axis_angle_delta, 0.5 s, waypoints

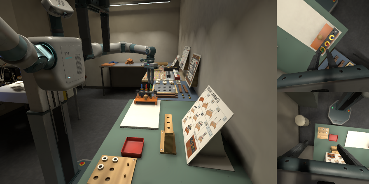R 463 -346 512, 0 0 -100, 0 100 0, 128. L 530 461 205, 0 0 -100, -74 68 0, 28. Base. Camera 698 -831 528, -20 93 -30, 98 20 -3

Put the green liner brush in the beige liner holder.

right position: 0.0 0.0 0.0
left position: 0.2 0.0 -4.6
base: 0.0 0.0 0.0
